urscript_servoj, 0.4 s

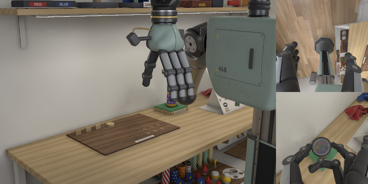R joints -16 31 119 84 13 -70 82, -264 -877 224, -38 -64 -67, -86 51 0, 52, tips 0 -38 145, 23 104 128, 0 32 147, -23 -22 98. L joints 145 20 -120 104 -71 47 -102, 476 100 448, 0 0 -100, 0 -100 0, 126, tips 0 76 145, 23 -74 147, 0 -74 147, -23 -74 147. Torso joints 775. Base. Camera 911 734 634, -49 -84 -25, -87 50 0
servoj([-0.2726, 0.5333, 2.0847, 1.4729, 0.2219, -1.2248, 1.4229]) # right
rq_move(150) # right
set_thumb([0.000, -0.038, 0.145]) # right
set_index([0.023, 0.104, 0.128]) # right
set_middle([0.000, 0.032, 0.147]) # right
set_ring([-0.023, -0.022, 0.098]) # right
servoj([2.5229, 0.3557, -2.0861, 1.8134, -1.2397, 0.8219, -1.7807]) # left
rq_move(0) # left
set_thumb([0.000, 0.076, 0.145]) # left
set_index([0.023, -0.074, 0.147]) # left
set_middle([0.000, -0.074, 0.147]) # left
set_ring([-0.023, -0.074, 0.147]) # left
set_torso([0.775])
set_base([0.000, 0.000, 0.0000])

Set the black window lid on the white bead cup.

servoj([-0.2487, 0.5139, 2.0839, 1.4909, 0.2131, -1.1791, 1.4199]) # right
rq_move(180) # right
set_thumb([0.000, -0.032, 0.144]) # right
set_middle([0.000, 0.025, 0.146]) # right
set_base([0.000, 0.000, -0.0002])
